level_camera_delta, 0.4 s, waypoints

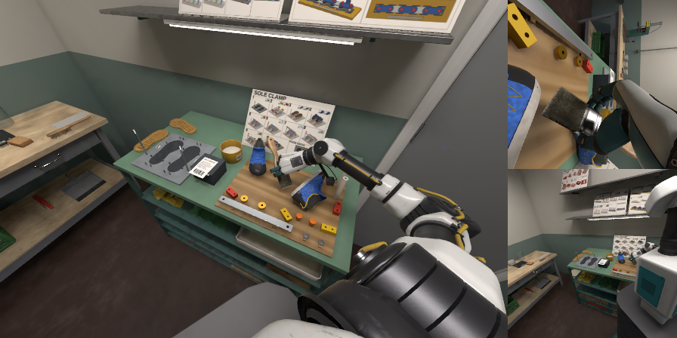R 114 558 542, -24 77 58, -92 -1 -38, 45, tips 15 15 125, 24 75 125, 6 75 125, -10 43 56, -22 42 51. Base. Head -30 45. Camera 670, 0 71 70, 100 0 0

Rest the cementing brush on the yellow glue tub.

R508503491500500500486t502532492i498484496m499484494r500500500l500500500 B500500500 E501500
